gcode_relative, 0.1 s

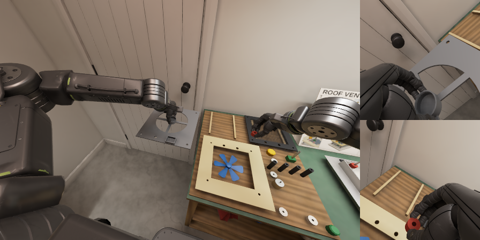R 495 -171 206, 0 26 -97, 100 0 0, 12, tips 13 25 104, 21 50 106, 5 49 105, -9 36 47, -18 35 42. L 506 166 185, 0 0 -100, -100 0 0, 30, tips 12 -17 104, 20 -61 105, 5 -59 105, -9 -36 47, -18 -35 43. Base. Camera 135 26 542, 71 19 -68, 26 -97 0

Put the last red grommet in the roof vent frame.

T1 G91 G1 X-0.1 Y-0.6 Z0.0 A0.0 B0.0 C0.0 S0.0
T2 G91 G1 X-0.1 Y-0.6 Z0.1 A0.0 B0.0 C0.0 S15.9
M100 (base) -1.8 -10.0 0.0
